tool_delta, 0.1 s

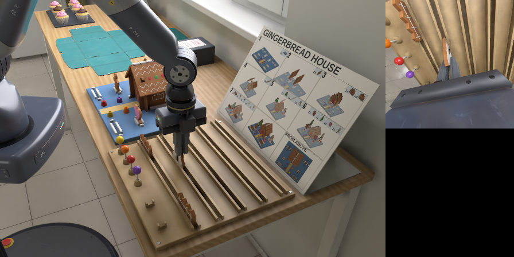R -24 560 727, 0 100 0, 90 0 44, 6. Base. Camera 620, 0 57 83, 100 -1 0

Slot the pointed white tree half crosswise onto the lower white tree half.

R501500481500500500497
